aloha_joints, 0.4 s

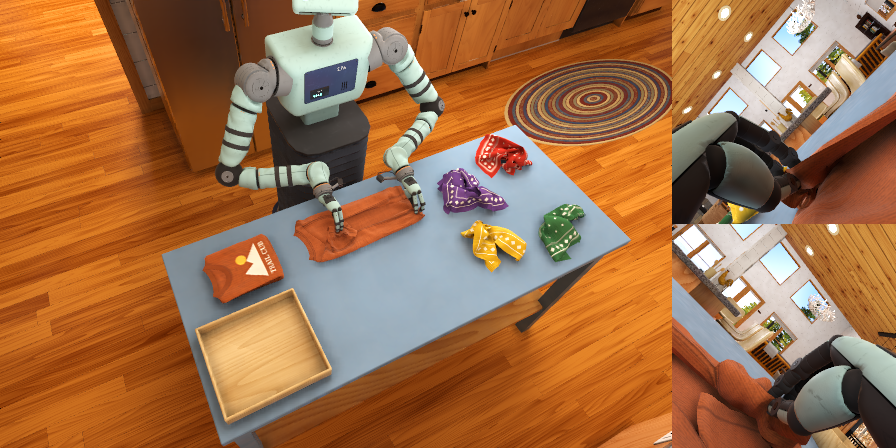R joints 23 38 -60 119 -17 -91 112, 450 -135 882, 66 -6 -75, 75 -6 66, 0, tips 11 38 102, 17 46 105, 3 47 105. L joints 23 38 -54 113 -20 -73 104, 491 142 873, 66 0 -75, -75 0 -66, 0, tips 12 -38 102, 22 -45 105, 3 -46 104. Torso joints 282. Base. Camera 1171 -533 2098, -50 27 -82, 44 90 3
[0.395, 0.666, -0.934, 1.965, -0.355, -1.281, 1.822, 0.00, 0.012, -0.038, 0.102, 0.022, -0.045, 0.105, 0.003, -0.046, 0.104, 0.401, 0.664, -1.053, 2.082, -0.298, -1.589, 1.947, 0.00, 0.011, 0.038, 0.102, 0.017, 0.046, 0.105, 0.003, 0.047, 0.105, 0.282, 0.000, 0.000, 0.000]

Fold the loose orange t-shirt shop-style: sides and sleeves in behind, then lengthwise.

[0.393, 0.664, -0.936, 1.964, -0.363, -1.281, 1.825, 0.00, 0.016, -0.058, 0.091, 0.016, -0.030, 0.097, 0.004, -0.039, 0.101, 0.394, 0.656, -1.056, 2.077, -0.314, -1.599, 1.952, 0.00, 0.016, 0.059, 0.091, 0.017, 0.029, 0.097, 0.004, 0.038, 0.100, 0.282, 0.000, 0.000, 0.000]
